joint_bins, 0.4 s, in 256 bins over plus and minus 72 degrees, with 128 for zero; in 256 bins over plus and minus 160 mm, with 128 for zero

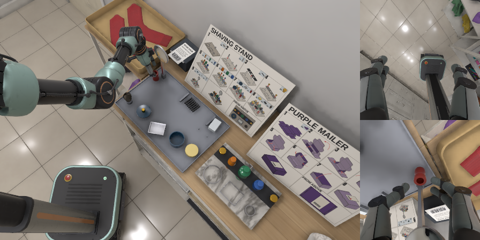R joints 22 19 57 5 -75 -22, 527 -466 89, 6 -24 -97, 97 25 0, 43, tips 0 -30 146, 12 30 147, -12 29 147. L joints 14 -1 92 -1 -106 90, 491 231 189, 0 0 -100, 0 -100 0, 126, tips 0 75 145, 12 -74 147, -12 -74 147. Torso joints 918. Base. Camera -161 -606 1032, 41 1 -91, 1 -100 0

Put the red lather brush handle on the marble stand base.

129 128 124 127 131 128 86 128 128 128 128 128 128 128 128 128 128 128 128 128 128 128 255 128 128 128 128 128 128 128 128 128 128 128 128 128
